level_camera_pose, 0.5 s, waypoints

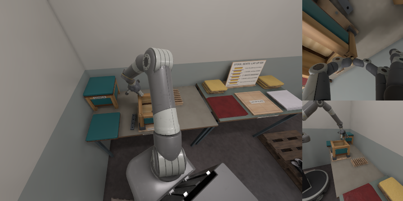R -123 719 714, 16 95 27, -75 -6 66, 2, tips 0 -14 158, 30 110 169, 0 11 161, -30 107 170. Base. Head -32 49. Camera 970, 0 75 66, 100 0 0
R469680429516595527425494566002t500500500i500500500m500500500r500500500 B500500500 E500500

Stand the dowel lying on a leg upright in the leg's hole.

R469679429502598518431488572000t500510494i500490506m500484490r500491504 E501500
